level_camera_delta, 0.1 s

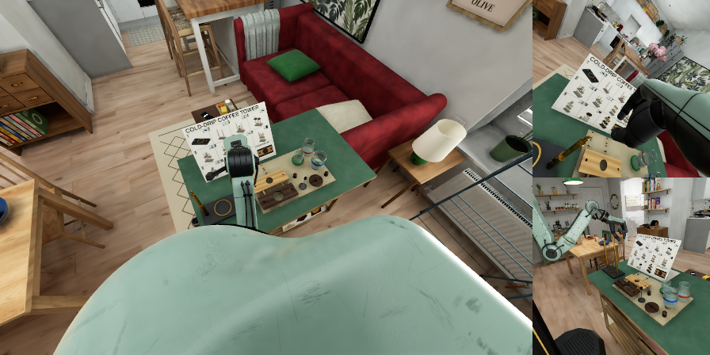R -112 642 457, 3 98 20, -27 -19 94, 10, tips 19 36 149, 21 76 150, 8 53 89, -13 48 80. Camera 953, 0 86 50, 100 0 0

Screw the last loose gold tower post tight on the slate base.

R481506472485493502501t500500500i500500500m500500500r500500500
